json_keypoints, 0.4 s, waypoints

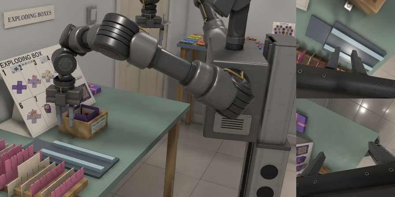R 395 -360 273, 0 0 -100, -95 -32 0, 110. L 591 207 115, 0 0 -100, -100 0 0, 28. Base. Camera 206 1311 653, 10 -93 -36, -99 -12 5
{"right": {"points": [394.7, -359.9, 393.2, 456.3, -338.5, 273.4, 333.3, -380.5, 273.0]}, "left": {"points": [590.6, 206.9, 235.3, 566.5, 206.6, 115.3, 615.0, 206.7, 115.4]}, "base": [0.0, 0.0, 0.000]}

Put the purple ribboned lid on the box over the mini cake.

{"right": {"points": [393.5, -361.8, 392.9, 455.3, -340.3, 273.1, 332.3, -382.3, 272.7]}, "left": {"points": [590.9, 205.0, 235.2, 566.8, 204.8, 115.2, 615.3, 204.9, 115.3]}, "base": [7.3, 0.2, 0.049]}
